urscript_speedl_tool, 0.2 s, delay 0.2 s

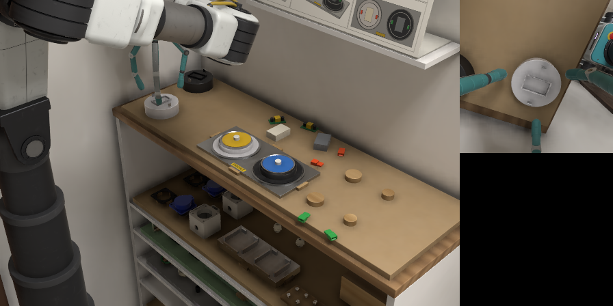R -186 754 1442, 0 100 -1, -84 -1 -54, 96, tips 0 -55 199, 47 27 199, -47 27 200. Base. Camera 1688, -1 55 84, 100 2 0

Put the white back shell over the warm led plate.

speedl(in_tool([0.001, 0.001, 0.019, 0.00, 0.00, 0.00]), a=5)
rq_move(114)
set_thumb([0.000, 0.000, 0.000])
set_index([0.000, 0.000, 0.000])
set_middle([0.000, 0.000, 0.000])
set_base([0.000, 0.000, 0.00])
